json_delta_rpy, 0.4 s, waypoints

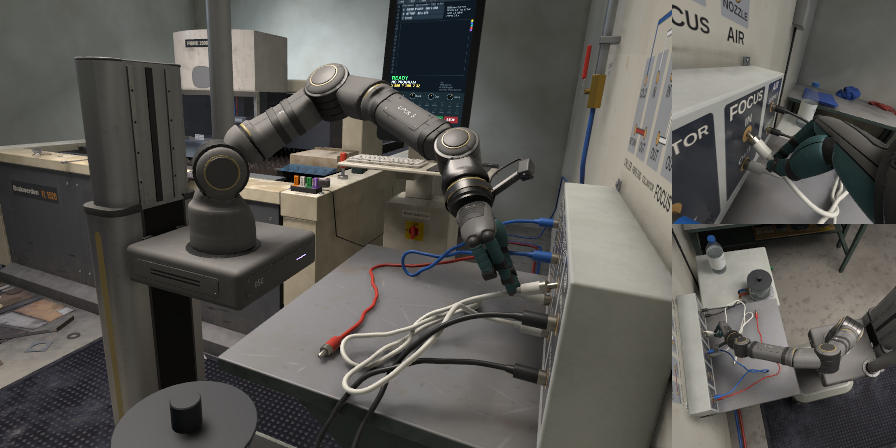R 612 -133 100, 54 -16 -82, -10 -99 12, 0, tips 16 30 105, 14 44 106, 5 37 55. Base. Camera 633 -671 318, -41 87 -28, 90 44 3

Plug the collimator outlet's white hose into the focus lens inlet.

{"arm": {"position": {"x": 0.8, "y": -6.3, "z": 12.0}, "rotation": {"roll": 0.8, "pitch": 11.8, "yaw": 5.9}, "thumb": {"thumb_x": -2.7, "thumb_y": 9.2, "thumb_z": -3.0}, "index": {"index_x": 2.0, "index_y": -10.0, "index_z": -3.0}, "middle": {"middle_x": 0.0, "middle_y": 0.7, "middle_z": -0.2}}, "base": {"forward": -0.1, "left": 0.1, "turn_left": 0.0}}
